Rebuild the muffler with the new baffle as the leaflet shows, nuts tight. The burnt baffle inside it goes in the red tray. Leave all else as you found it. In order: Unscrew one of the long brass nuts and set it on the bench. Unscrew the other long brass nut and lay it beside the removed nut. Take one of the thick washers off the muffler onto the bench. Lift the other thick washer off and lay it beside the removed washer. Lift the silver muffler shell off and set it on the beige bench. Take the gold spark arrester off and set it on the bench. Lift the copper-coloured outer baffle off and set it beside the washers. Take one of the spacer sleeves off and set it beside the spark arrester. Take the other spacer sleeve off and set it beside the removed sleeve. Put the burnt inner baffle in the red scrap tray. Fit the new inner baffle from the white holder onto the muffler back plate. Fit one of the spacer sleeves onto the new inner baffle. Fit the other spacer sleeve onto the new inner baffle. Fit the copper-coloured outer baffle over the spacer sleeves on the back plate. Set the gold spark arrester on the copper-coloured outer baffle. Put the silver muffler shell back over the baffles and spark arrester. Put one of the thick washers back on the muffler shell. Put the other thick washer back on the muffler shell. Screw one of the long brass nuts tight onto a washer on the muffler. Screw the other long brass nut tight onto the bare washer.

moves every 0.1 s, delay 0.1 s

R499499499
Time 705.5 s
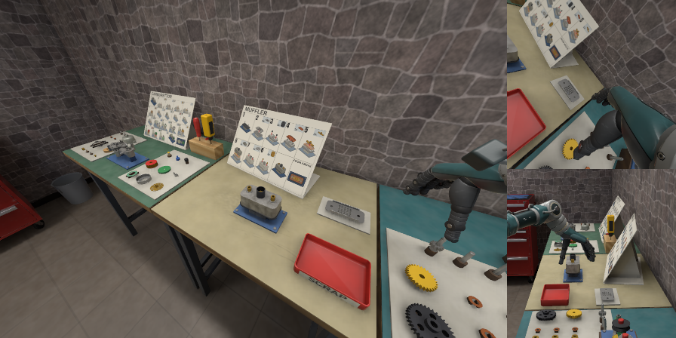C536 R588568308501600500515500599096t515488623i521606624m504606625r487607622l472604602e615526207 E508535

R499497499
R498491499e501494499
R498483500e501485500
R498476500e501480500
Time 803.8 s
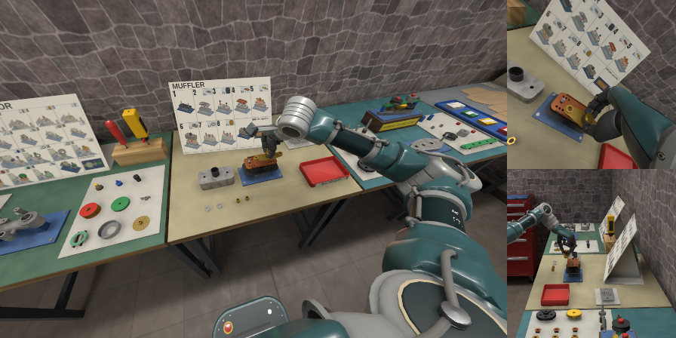C550 R517607355500600500474500597014t515532624i523562625m506560625r491541557l479540552e600574298 E484549

R528534473r499501499l500501499
R526535474499500501500
R521534479
R513533487r500502499l500501500
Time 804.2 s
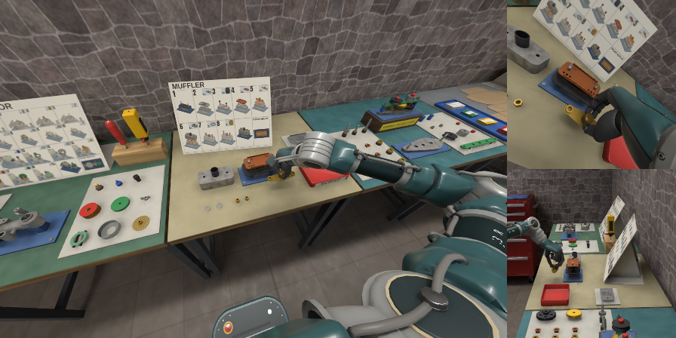C550 R529622345500600499474501597014t515532624i523562625m506560625r490541556l478541551e611570284 E484549

R506528493
R502520497
R500512498
hold
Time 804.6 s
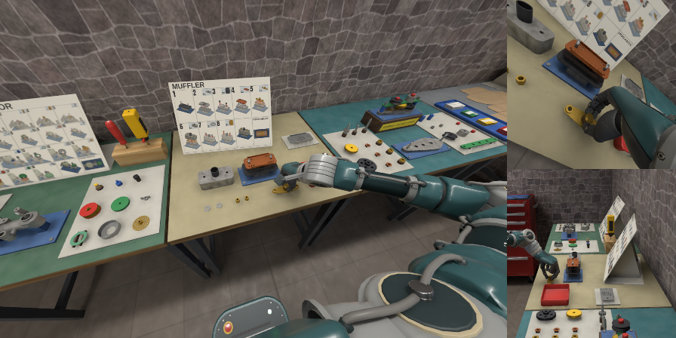C550 R532632342500600499474501597014t515532624i523562625m506560625r490543556l478542551e611571282 E484549

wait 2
Rt500506498i500496499m500498499
R499498499t500502500i500499500m500499500
Rt500499500i500501500m500501500
R499498499t500499500i500501500m500501500
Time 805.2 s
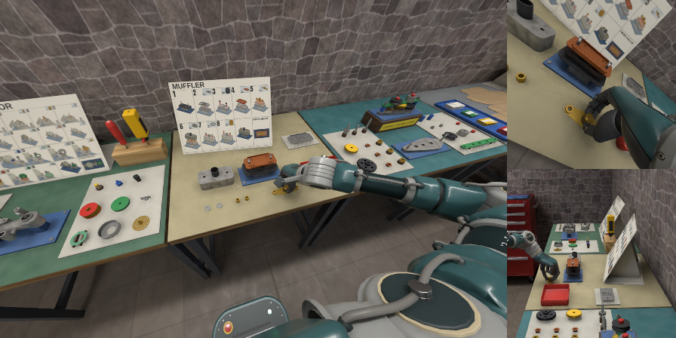C550 R532633342500600499474501597015t515531625i524563625m506561625r490543556l478542551e611572282 E484549

R499492499t500498500i500502500m500502500
R500484499t500498500i500503500m500503500
R500474499t500494500i500506500m500507500r500499501l500499501
R498466500t500489500i500511500m500512500r500499502l500500503
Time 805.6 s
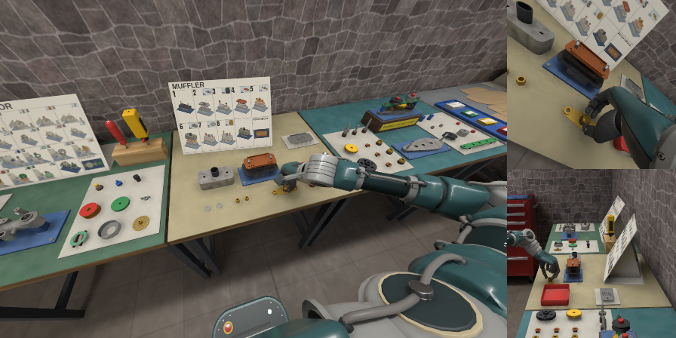C550 R532629342500600499474501597020t515529625i524566625m506563625r490543556l478542551e612570281 E484549

R490461507t500485500i500515500m500516500r500498506l500499504e495493511
R481460515t500483500i500518500m500517500r500499504l501497504e488502522
R472465523501500499500t500484500i500516500m500516500r500497504l501498505
R467472528i500509500r500498504l500500503
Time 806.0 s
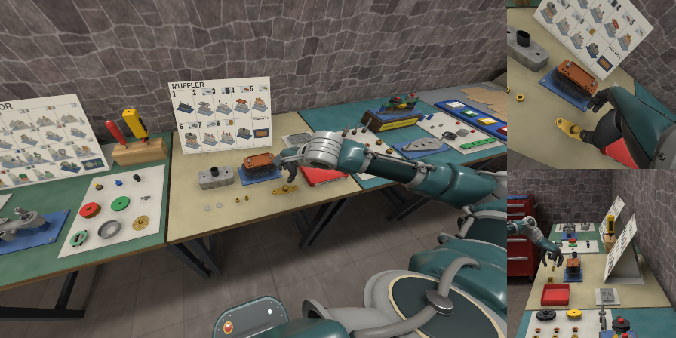C549 R528614346499600499474500597050t515515625i524581625m506579625r490541560l478540555e609569287 E484549

R464474530i500503500l500500503
R465478529
R469495524r500501501
R476513519r500501501
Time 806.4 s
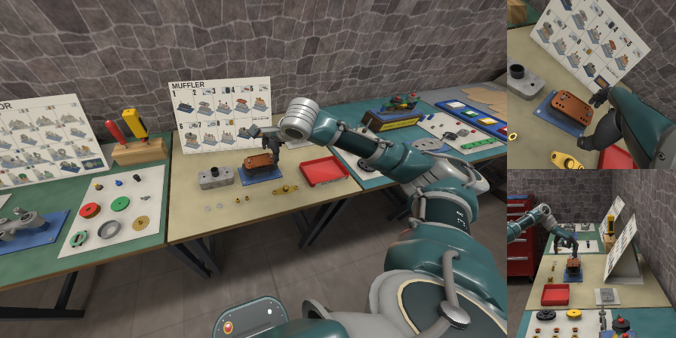C550 R512602360500600499474500597070t515504625i524590625m506589625r490539564l478539559e591575306 E484549

R487527510r500501501
R495532502r500501501
R499527498
R500518498r500500501
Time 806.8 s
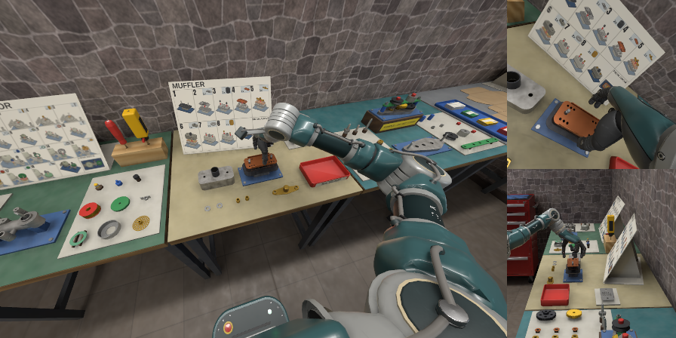C550 R507614364500600499474501597070t515504625i524590625m506589625r490540565l478539559e588581307 E484549

R499509499
hold
hold
hold
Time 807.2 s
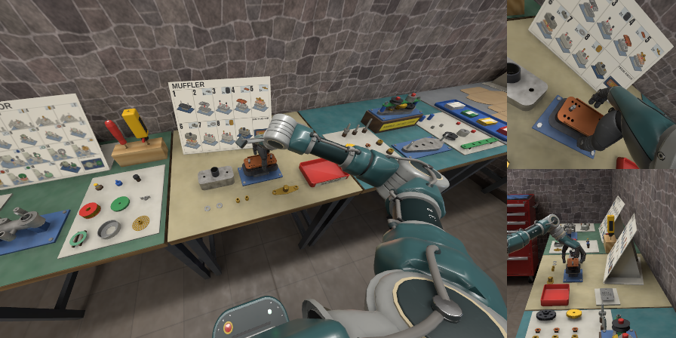C550 R507618364500600500474500597070t515504625i524590625m506589625r490540566l478539559e588582306 E484549

R500499498
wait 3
Rt500503500i500495500m500495500
hold
R499499499i500495500m500495500
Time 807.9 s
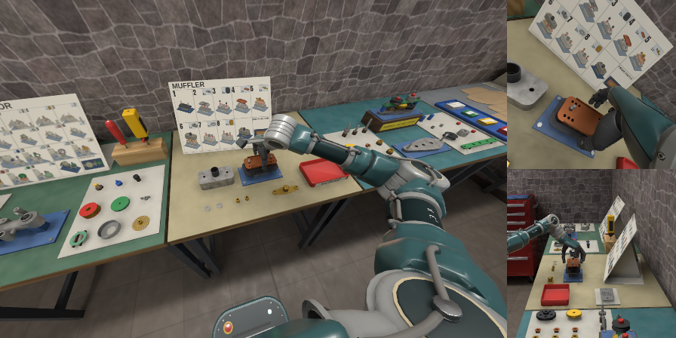C550 R507618364500600500474500597067t515505625i524587625m506587625r490540566l478539559e588582306 E484549

Rt500503500i500495500m500495500
Rt500503500i500495500m500495500
Ri500495500m500495500
Rt500503500i500495500m500495500
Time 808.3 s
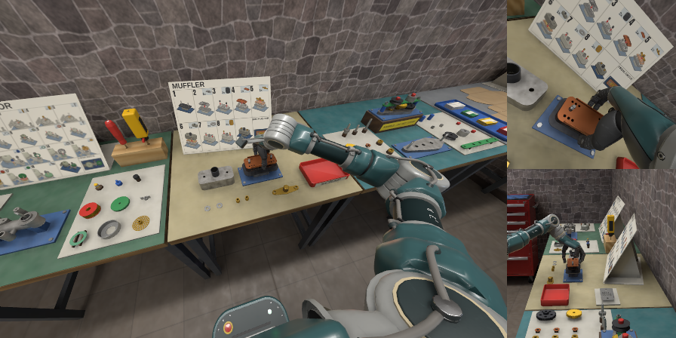C550 R507618364500600500474500597059t515508625i524582625m506582625r490540566l478539559e588582306 E484549

Rt500503500i500499500m500499500
Rt500504500m500501500
Rt500499500m500499500
Rt500507499i499495499m500495499r500500499
Rt501515498i499490499m500490498r500500497l501500498
Rt501521497i499488498m500488497
Rr500500497l501501497
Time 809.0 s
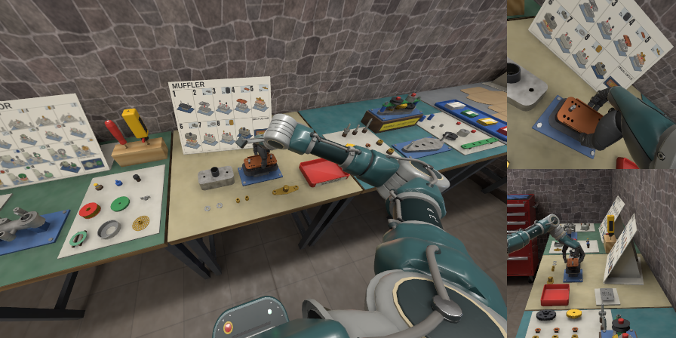C550 R507618364500600500474500597051t515512624i523579625m506579625r490540564l479539558e588582306 E484549

R499496498t501522496i499487498m499487497r500500497e501495501
R499489498r500500497l501500498
R500480498r500500497l500500498
R500473498t502522497r500500497l500500498
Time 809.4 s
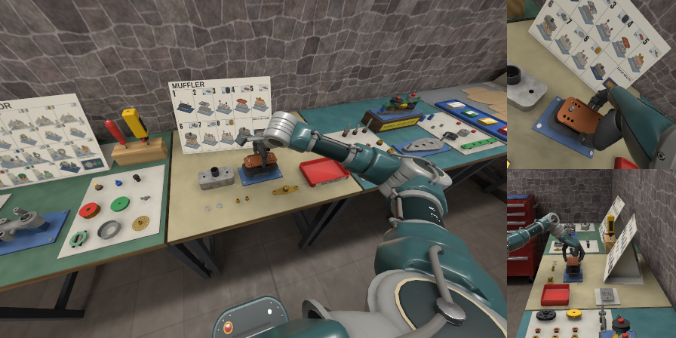C550 R507615364500600500474500597050t515513624i524578625m506578625r490540561l479540555e588580306 E484549

R495470494
R486472487r500501497l500501498
R477485479
R469503472
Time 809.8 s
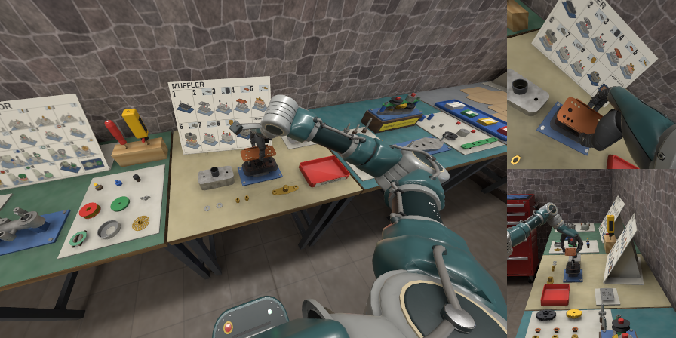C550 R502603359500600500474500597051t515512624i523577625m506577625r491541557l479541553e584577311 E484549

R466516468m500489497r499501499l500501499
R465520467
R465520466e475515509
R465520466t501523496r500501499l500500499e472514509
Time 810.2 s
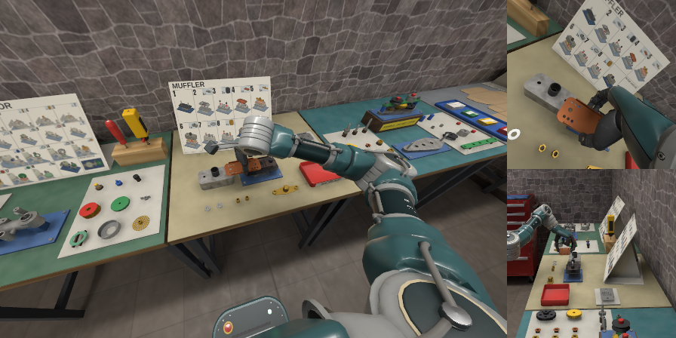C550 R487612345500600500475500597051t515512624i523577625m506577625r490541557l478542552e574583315 E484549

R466519467e469517507
R465519467e467518506
R466521467e466518504
R467523469e467519501
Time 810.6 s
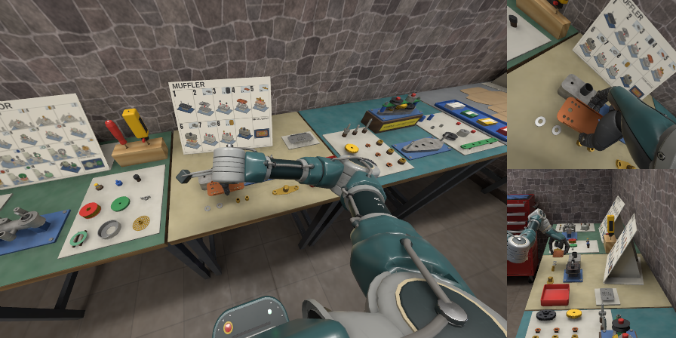C550 R474619333500600500475500597050t515512624i523577625m506577625r490542556l478542551e563589317 E484549

R474525475500500501500e475518497
R484528484e487516495
R493526492
R497519496
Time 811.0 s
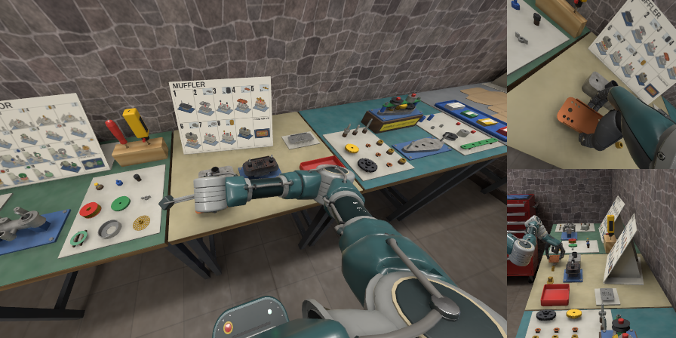C550 R465632325500600500475500597050t515512624i523577625m506577625r490542556l478542551e552598316 E484549

R499511498
R499505499
hold
hold
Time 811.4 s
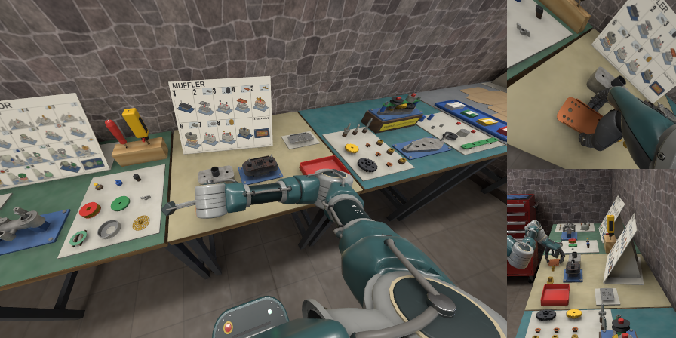C550 R465635325499600500475500597050t515512624i523577625m506577625r490542556l478542551e552599315 E484549

hold
R500498499t500512499i500494500m500494499
R500497499t501500500i500499500m500499500
R499494499t500499500i500501500m500501500
R499491499t500499500i500502500m500502500
R499488499t500499500i500503500m500503500
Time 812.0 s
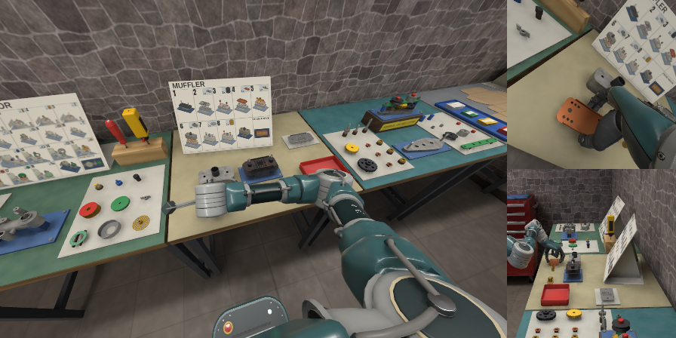C550 R465634325499600500475500597054t515510624i524578625m506578625r490542556l478542551e552599315 E484549

R500488498t500497500i500505500m500505500r500499502l500499501
R500492498t500495500i500507500m500508500r500497503
Rt500497500i500506500r500499506l501498505
Rr500499504l501499504
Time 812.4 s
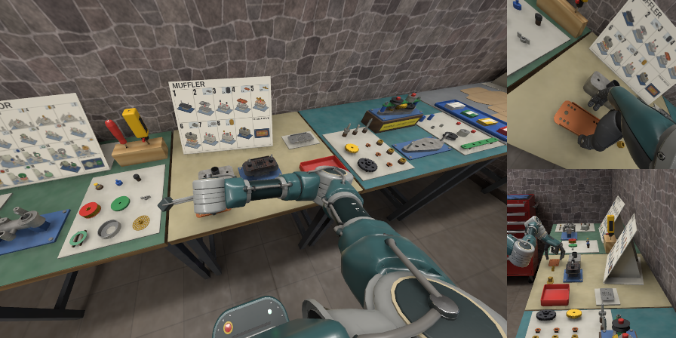C550 R465630325499600500475500597061t515507624i524583625m506584625r490541557l478541552e551597316 E484549

R499500499r500500503l501498504
Rr500500502l500500504
Rr500500502l500500504
R500496499t500506500i500494500m500494500r500500504
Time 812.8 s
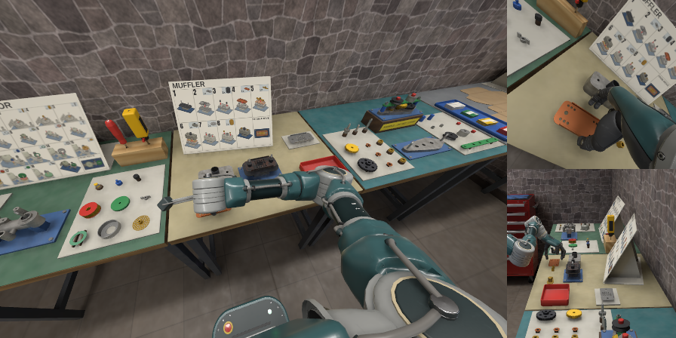C550 R465630325499600500475500597066t515506624i524587625m506587625r490540563l478539557e551597316 E484549

R500488499t500512500i500489500m500489500
R503480502t500512500i500488500m500488500
R508474506t500511500i500488500m500488500e507484506
R518474513t500510500i500493500m500489500
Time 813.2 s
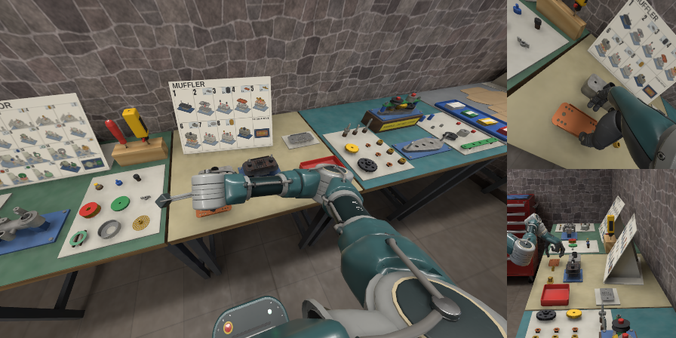C550 R466624326499600500475500597044t515517624i524576625m506576625r490540566l478539560e552593318 E484549

R527478521t500508500i500495500m500495500
R534482527500500499500t500503500i500496500m500496500
R536483528t500499500i500499500m500499500
R536484528t500504499i500497499m500496499r500500499l501500499
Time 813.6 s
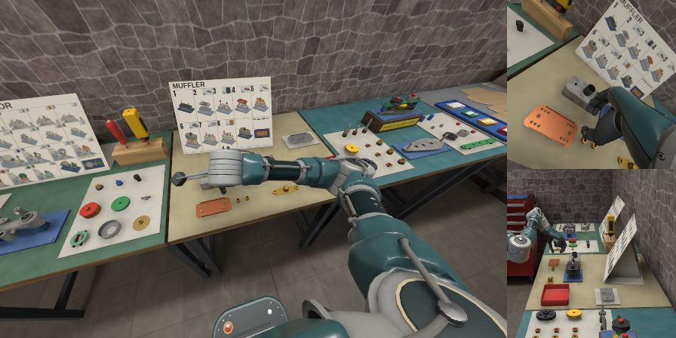C550 R477616334500600500475500597029t515525625i524569625m506569625r490540566l478539560e563588318 E484549

R536485528t500502500i500499500m500499500r500501500l501500500e539482489
R536485528t500504499i500498499m500498499
R536485528t500506499i499496500m500497499r500501498l500500498
R536485528t499500500i500500501m500501500r500500501l500500501
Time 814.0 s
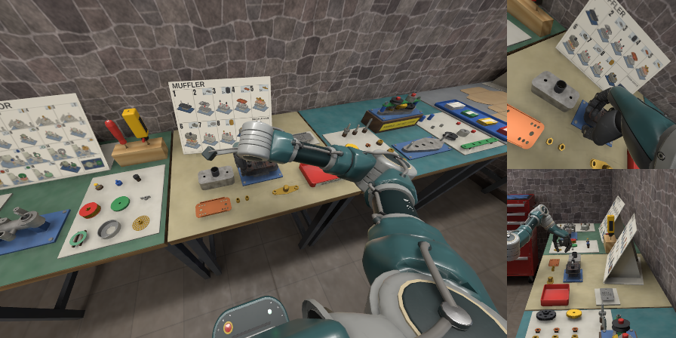C550 R492609346500600500475500597025t515527624i524567625m506566625r490540566l479539559e578581313 E484549

R537485528t500498501i500501501r500499501l500500501
R537486528l500500501
R537488528
R530501523
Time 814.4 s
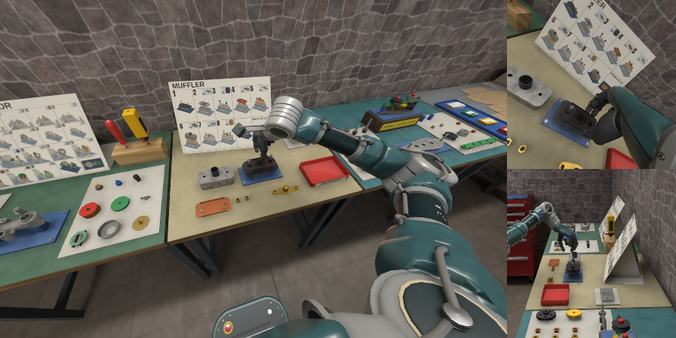C550 R509603359500600500474500597025t515527624i524567626m506567625r490540566l479539560e590576307 E484549

R518522514
R508536506500500499500e507507491
R502536501
R500528499
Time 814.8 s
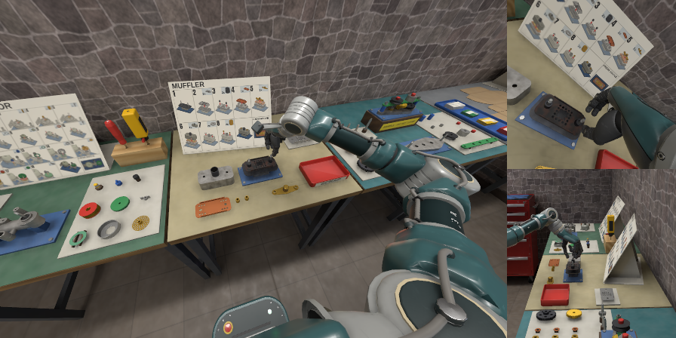C550 R518612366500600499474501597026t515526625i524567626m506567625r490540566l479539560e595577302 E484549

R499520498
R499511498
hold
hold
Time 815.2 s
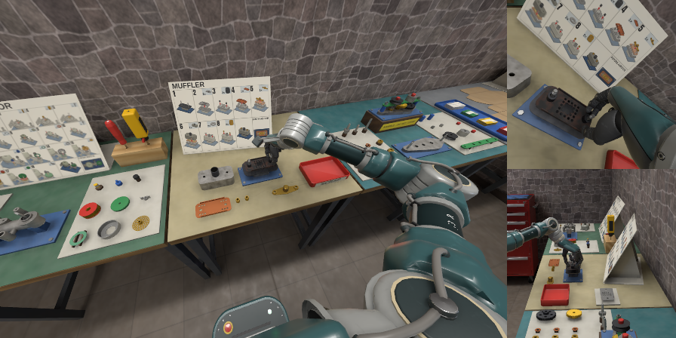C550 R518619366500600500474500597026t515526625i524567626m506567625r490540566l479539560e595579301 E484549

hold
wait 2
Rt500507500i500494500m500496501
hold
Ri500494500m500495500
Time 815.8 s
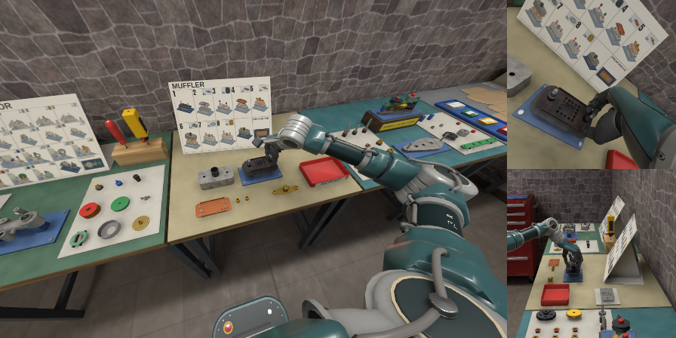C550 R518619366500600500474500597020t515529625i524564626m506565626r490540566l479539560e595579301 E484549

Rt500505500i500493500m500494500
Rt500505500i500493500m500494500
Rt500501499i500499499m500494499
Rt500500499m500496499
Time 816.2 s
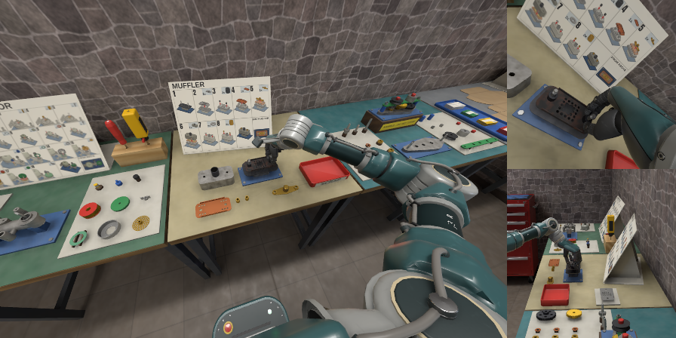C550 R518619366500600500474500597010t515534625i524559627m506559626r490540566l479539560e595579301 E484549

Rt501507498i499493498m500498499r500501499
Rt501511497i499491498m500497498r500500497l500500497
Rt501509498m500498499
R499496499r500500497
